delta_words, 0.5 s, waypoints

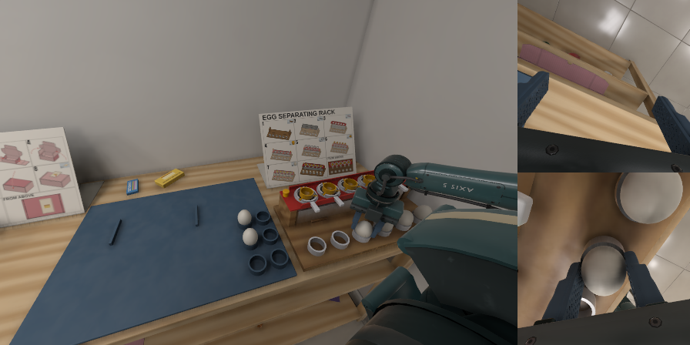R 311 459 360, 0 100 0, 83 0 -55, 43. L -553 304 -84, 0 100 0, -86 0 -51, 110. Base. Head -31 35. Camera 511, 0 58 81, 100 0 0

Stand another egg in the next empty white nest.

R up 9 tipaway 0 open 15 B500500500
